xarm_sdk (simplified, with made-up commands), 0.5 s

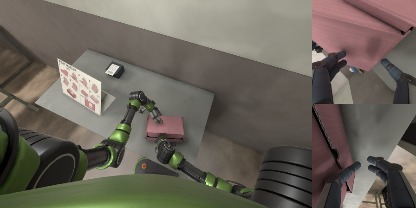R 258 7 68, 1 17 -98, -100 -3 -1, 15, tips 0 -16 145, 12 16 147, -12 16 146. L 442 12 104, -45 -66 -60, 79 2 -62, 82, tips 0 50 145, 12 -49 146, -12 -49 146. Base. Camera 95 6 971, 46 4 -89, 9 -100 0
right.set_servo_cartesian([258.5, 6.8, 68.1, -179.2, 9.9, -88.3])
right.set_gripper_position(102)
right.move_thumb(0.0, -16.1, 145.4)
right.move_index(11.5, 16.1, 146.6)
right.move_middle(-11.5, 16.4, 146.4)
left.set_servo_cartesian([441.5, 11.6, 104.3, -134.4, 30.5, 119.0])
left.set_gripper_position(553)
left.move_thumb(0.0, 50.2, 145.4)
left.move_index(11.5, -49.2, 146.0)
left.move_middle(-11.5, -48.6, 146.5)
base.move(0.0, 0.0, 0.0)

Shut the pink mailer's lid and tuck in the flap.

right.set_servo_cartesian([233.1, -10.8, 85.7, -181.5, 12.7, -90.6])
right.set_gripper_position(111)
right.move_thumb(0.0, -18.1, 145.3)
right.move_index(11.5, 16.4, 146.5)
right.move_middle(-11.5, 15.9, 145.9)
left.set_servo_cartesian([433.6, 11.3, 95.0, -148.5, 35.4, 111.3])
left.set_gripper_position(559)
left.move_thumb(0.0, 50.9, 145.4)
left.move_index(11.5, -49.8, 147.1)
base.move(0.0, -0.1, 0.0)
